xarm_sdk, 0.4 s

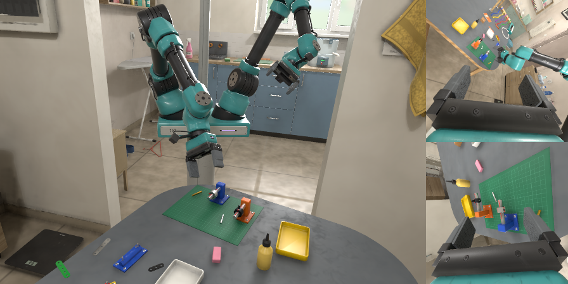R 736 -52 117, 69 13 -71, -47 -66 -58, 94. L 468 253 345, 78 -54 -33, -26 -75 61, 94. Camera 1518 -137 536, -91 12 -39, 12 99 4
right.set_servo_cartesian([736.3, -51.6, 117.0, -140.6, -23.5, -53.2])
right.set_gripper_position(850)
left.set_servo_cartesian([467.7, 253.3, 345.2, 118.1, -46.3, 34.3])
left.set_gripper_position(850)

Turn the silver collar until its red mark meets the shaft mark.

right.set_servo_cartesian([736.9, -45.6, 115.2, -140.4, -23.5, -53.9])
left.set_servo_cartesian([467.7, 253.4, 345.2, 118.0, -46.3, 34.3])
